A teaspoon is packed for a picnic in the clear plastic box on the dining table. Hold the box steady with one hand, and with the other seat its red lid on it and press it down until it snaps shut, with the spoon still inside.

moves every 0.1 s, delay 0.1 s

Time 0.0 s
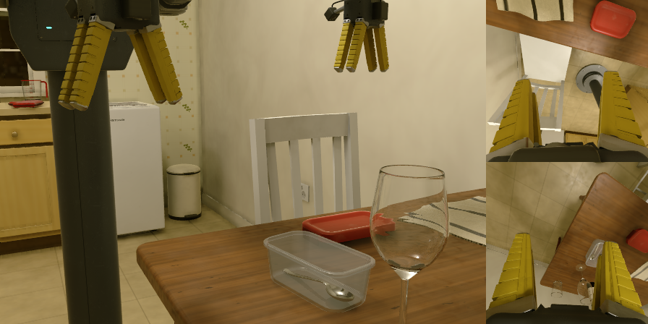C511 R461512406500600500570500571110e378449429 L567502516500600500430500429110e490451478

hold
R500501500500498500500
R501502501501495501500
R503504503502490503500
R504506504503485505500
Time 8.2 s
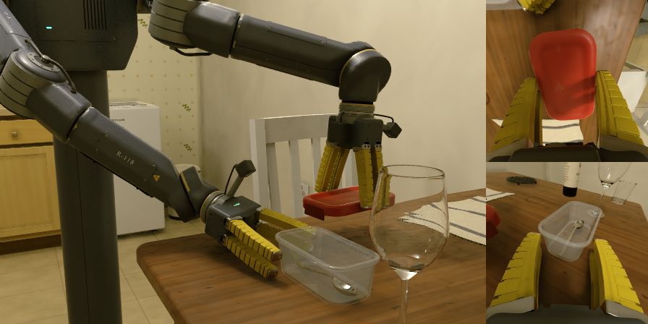C511 R520572424576525439438500422086e405507465 L549560461493600496442500582093e471476476

L493483476500473500500e490491496
R501500500 L492484475500472500500e490494497
R503500499500501500500 L491486473499472500500
R504500497500503500500 L490487471499473500500
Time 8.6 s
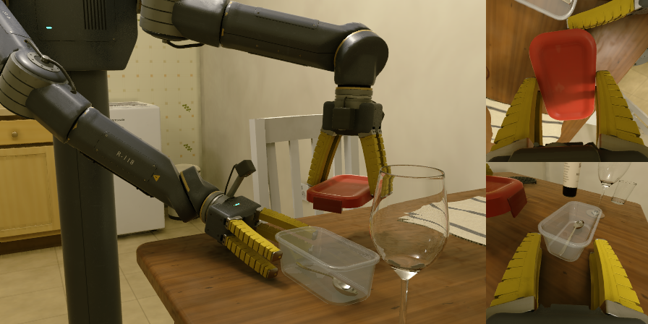C511 R520571424576525439437500422086e405507466 L546553451495600493415500553093e467473475

R505500495500504500500 L490489470500473500500
R506501495500505500500 L489491470500473500500
R506501495500506500500 L487493470500473500500
R504500494500506500500 L486494470499473500500
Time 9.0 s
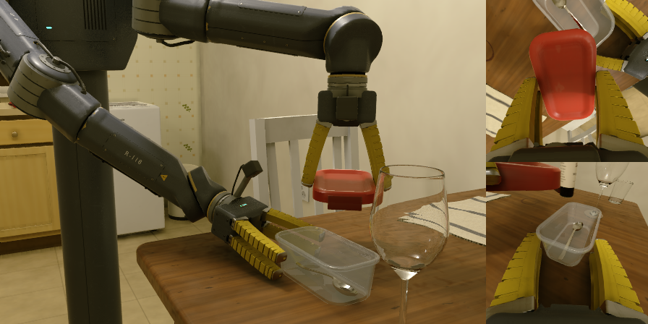C511 R522572422572525436433500425086e409508471 L541548438499600492401500515093e463473474

R500500495500504500500 L485495469499473500500
R497500497500503500500 L483496469500472500500
R493500497500503500500 L481498470500472500500
R491500497500502500500 L480500472499473500500
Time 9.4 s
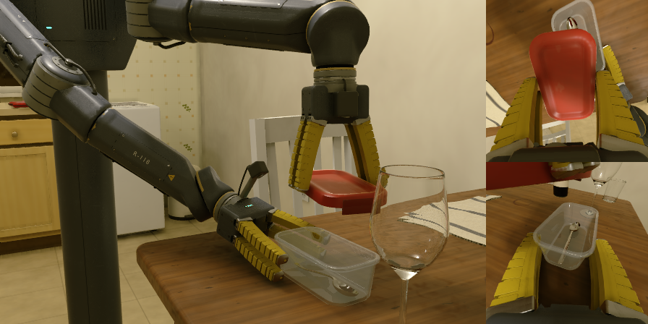C511 R523572420568525431429500430086e413509475 L534545425502600493404500474093e460474474

R490500497500502500500 L481502476499476500500
R492500498 L484502481499480500500
R495500499500501500500 L489502487499485500500
R497500499500501500481 L492501492500491500500
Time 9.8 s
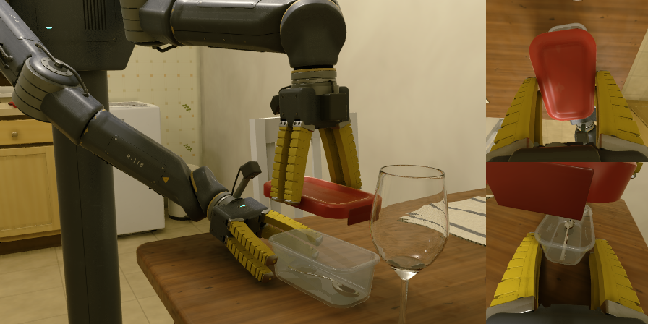C511 R519572419566525429427500432086e409509471 L526546415505600493419500441093e459476474

R498500500 L496501496500496500500
hold
hold
hold
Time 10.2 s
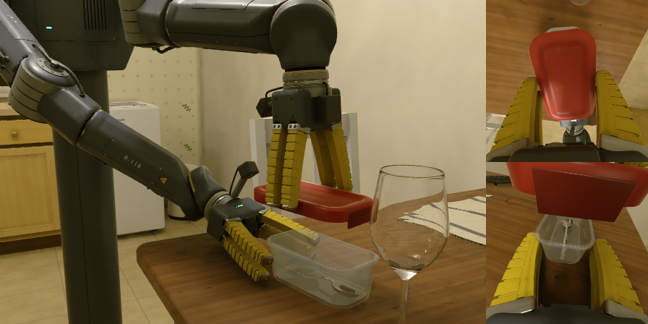C511 R518572419565525428426500433086e408509471 L524546412505600494424500435093e458476474

hold
hold
hold
hold
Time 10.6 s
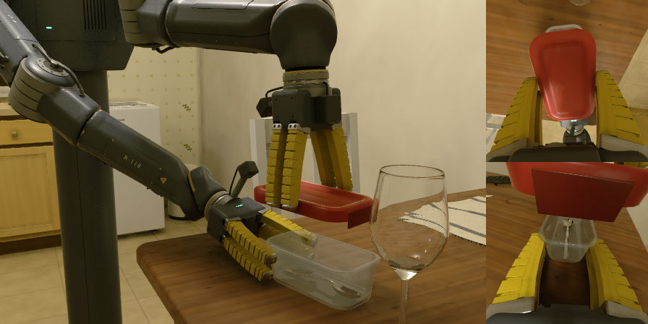C511 R518572419565525428426500433074e408509470 L524546412505600494424500435093e458476474

R498500502
R495500505500500500490
R494500506
R495500506
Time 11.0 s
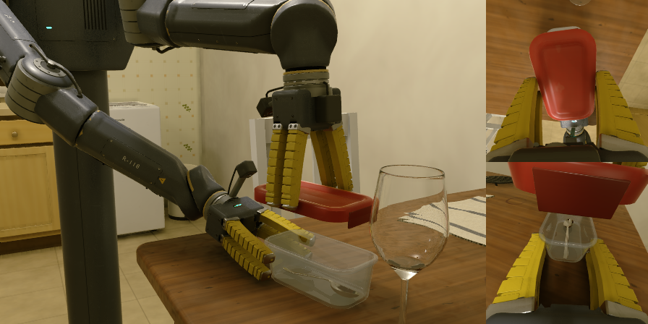C511 R517572420565525428426500433074e406509469 L524546412505600494424500435093e458476474

R497500504
hold
hold
hold
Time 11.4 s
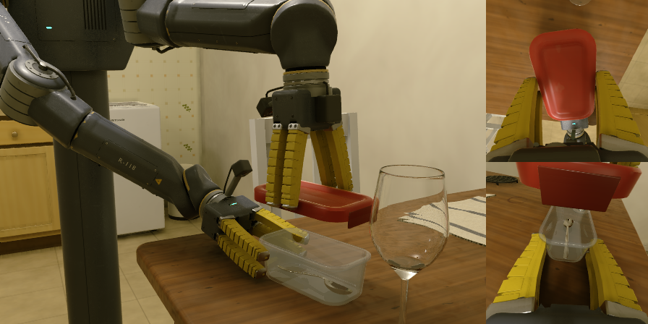C511 R515572422565525428426500433073e404510468 L524546412505600494424500435093e458476474

hold
hold
L500505500
L501510499
L502517498499501500500
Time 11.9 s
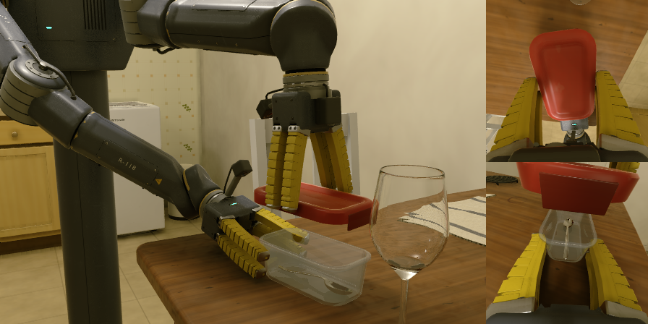C511 R515572422565525428426500433073e404510468 L524548412505600494424500435093e458477474

L502521497
L501520498499501499500
L501513498499501499500
L500506499
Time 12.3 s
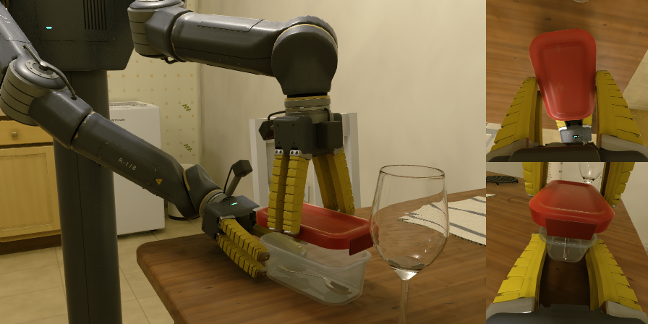C511 R516572422565525428426500433073e404510468 L525556411506600493423500436093e462481476

hold
hold
hold
L502502499502500503500
L503503499504500506500
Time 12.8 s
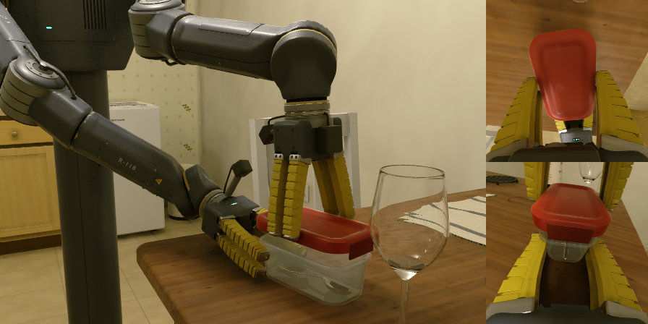C511 R516572422565525428426500433073e404510468 L525556411506600492423500436093e462482476

L504503499505500508500
L502502499504500508500
L502504500502500505500
L500507500
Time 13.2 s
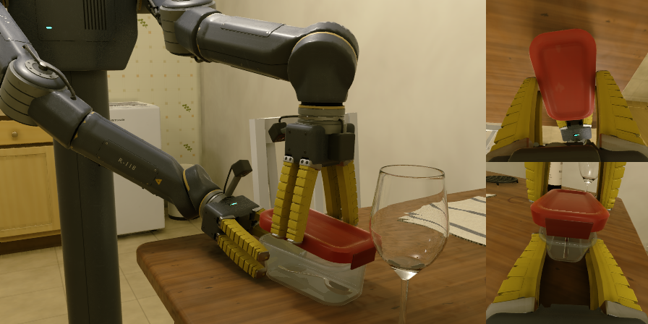C511 R515572422565525428426500433073e404510468 L526558411496600499423497436093e478480479

L499506499
L499503499
L498501500501500500500
L496501501501500499500
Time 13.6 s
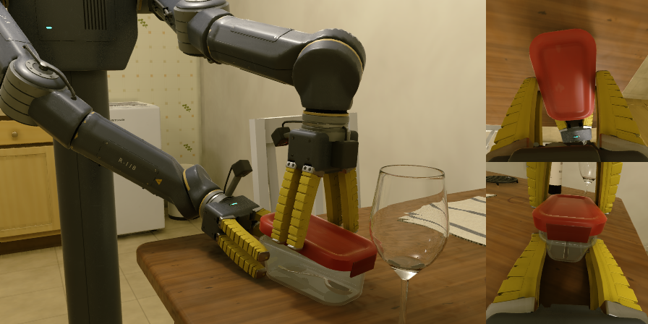C511 R516572422565525428426500433073e404510468 L526560410494600499423495436093e482480480

L497502501499500497500
L497504501498500495500
L498505501497501494500
L499506501496500494500
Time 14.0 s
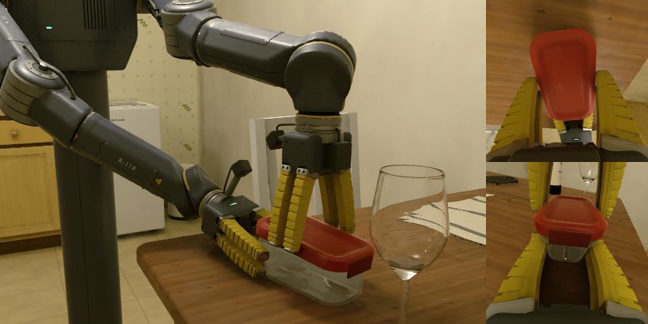C511 R515572422565525428426500433073e404510468 L525561411499600498423498436093e475482479

L499505501497500496500e479502497
L500503500498500498500
L501503500499500499500
L501504500
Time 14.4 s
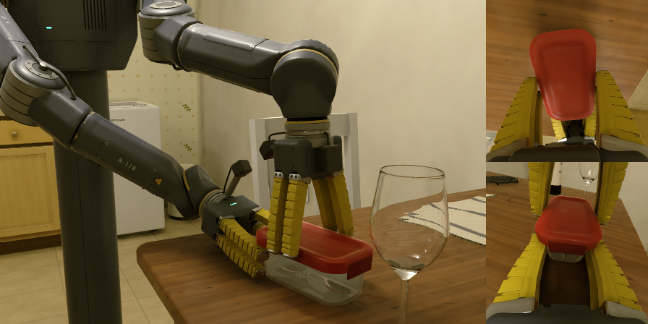C511 R515572422565525428426500433073e404510468 L525563411505600494423500436093e466483477

hold
hold
L500505500
L500508500
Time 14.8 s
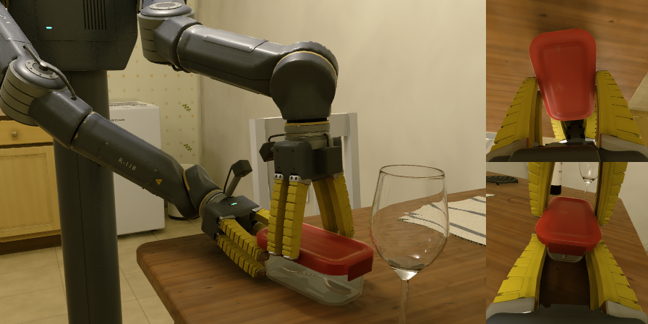C511 R515572422565525428426500433073e404510468 L525563411505600493423500436093e466484477

L500511501
L500513501
L500515501
L500517501
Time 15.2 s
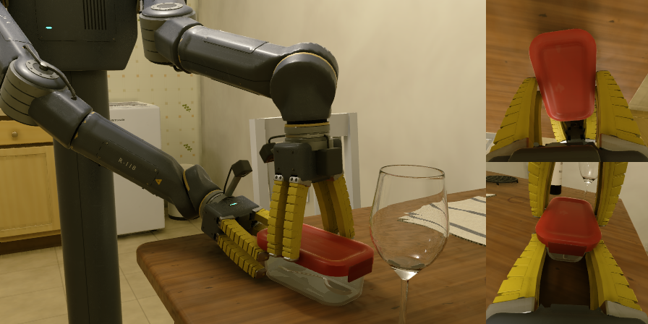C511 R515572422565525428426500433073e405510468 L525564411506600493423500436093e466484478

L500517501
hold
L499515501
hold
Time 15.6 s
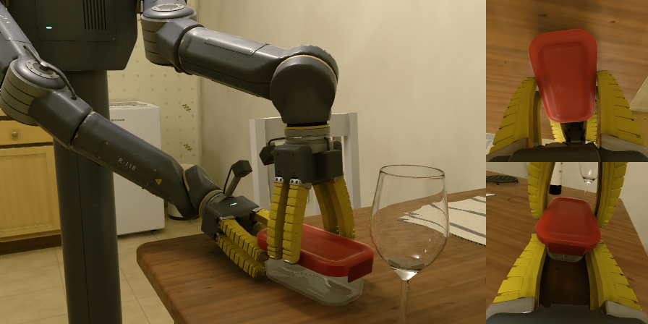C511 R515572422565525429426500433073e405510468 L525565411506600493423500436094e467485478

hold
R500500500500500500527 L499507501
L499501501
L499500501
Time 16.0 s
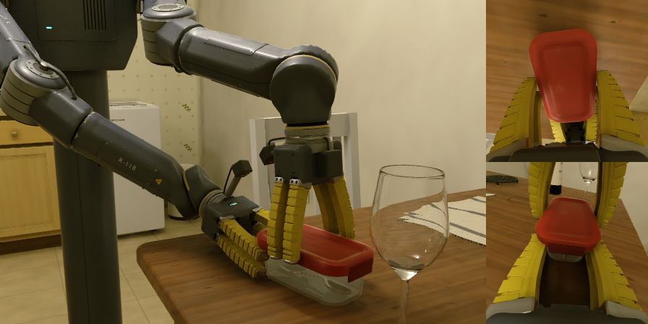C511 R515572422565525428426500433073e404510468 L525565411506600493423500436094e467484478

hold
L500498500
L500496500
L500494500
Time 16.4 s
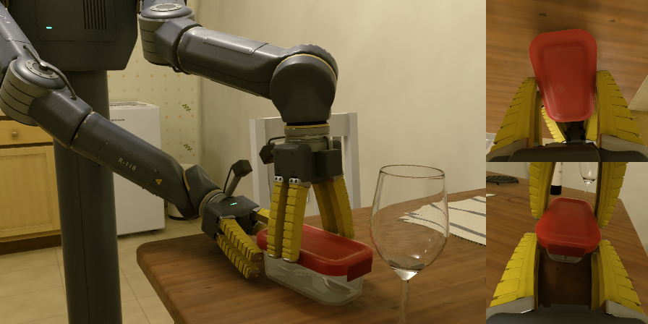C511 R515571422565525428426500433099e404510468 L525564411505600493423500436094e466484478

R500500500 L500493500
hold
hold
hold
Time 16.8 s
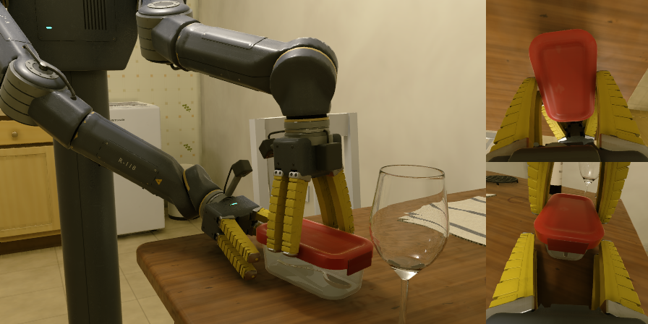C511 R515572422565525428426500433100e404510468 L525562411505600493423500436094e465483477

L500505500
L500509500500500500514
L500507500
L500502500
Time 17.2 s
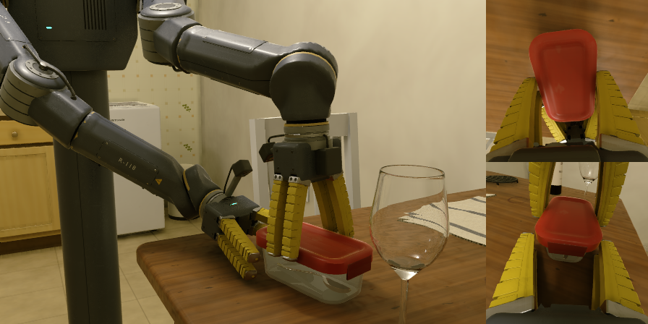C511 R516572422565525428426500433100e404510468 L525564411505600494423500436094e466484478

hold
hold
hold
R499500501500500500503 L500499500
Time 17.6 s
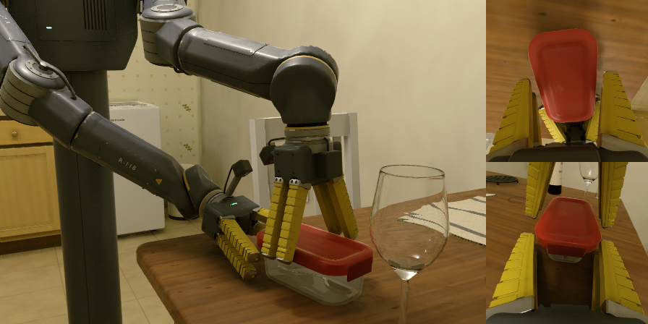C511 R516572422565525428426500433100e404510468 L525565411505600493423500436110e466485478

R495499505 L500494500
R490498511500500500508 L499487501
R482493520e479502483 L498476501
R477489524 L499469502
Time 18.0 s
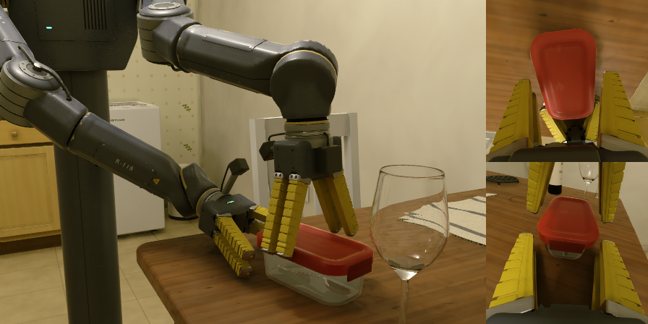C511 R513571424565525429426500433107e401511466 L525562411505600493423500436110e464483477

R484491516 L499478501e492496498
L500493501e500510503
Le503517506
Le504517506
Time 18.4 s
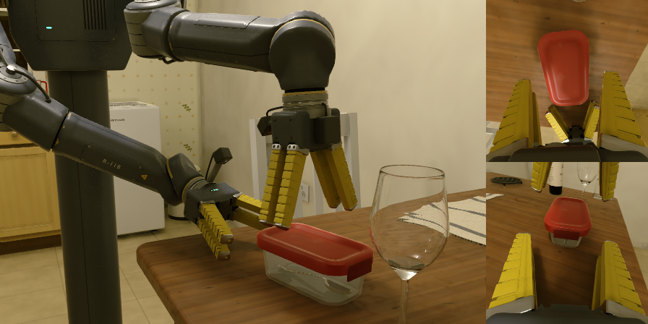C511 R507568431565525429426500433108e394511460 L524553412506600493423500436110e461482476

Le505517507
Le506517507
Le507516507
L500500500e508515508
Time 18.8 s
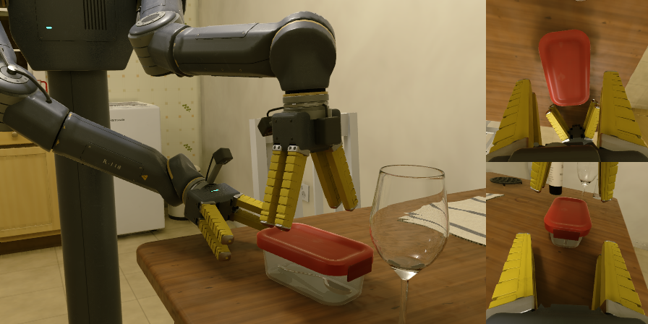C511 R507568431565525429426500433109e394511460 L524554412506600494423500436110e463489479

Le509515508
Le510515508
Le511514509
Le512513509
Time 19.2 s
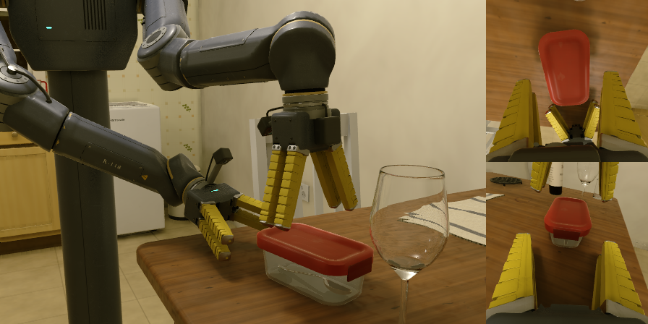C511 R507568431565525429426500433109e394511460 L524553412506600494423500436110e466496482

Le513512509
Le513511509
Le514510509
Le515509509
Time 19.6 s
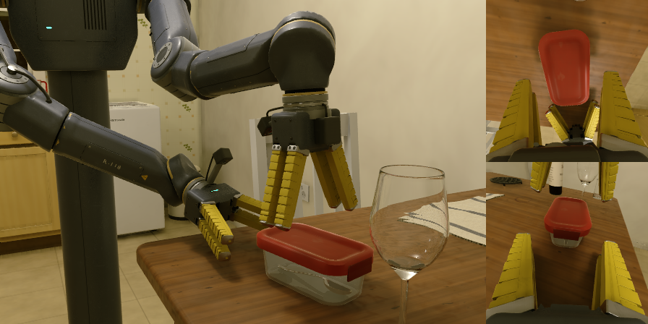C511 R507568431565525429426500433109e394511460 L524553412506600494423501436110e472501486

R497497503 L500495500e513507508
R488486513 L499482501e508502504
R482477519 L498471501
R485479516 L498474501
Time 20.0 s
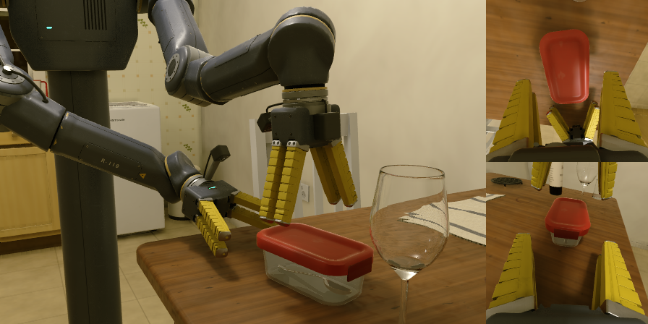C511 R505566434565525429426500432108e391511458 L524550412506600494423500436110e476504489

R491487510 L499484501
R496494504 L500493501
hold
hold
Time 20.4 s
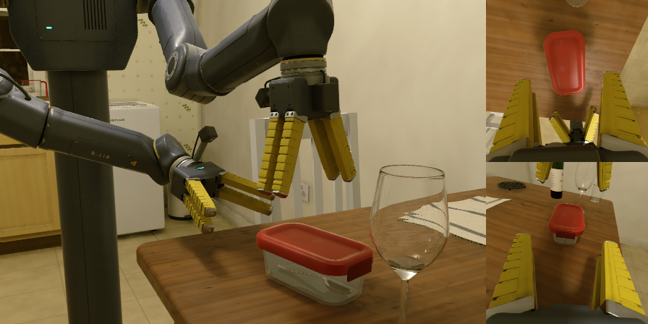C511 R500559439565525429426500432108e386512455 L523542412506600493423500436110e476503488

R500500500
hold
hold
hold
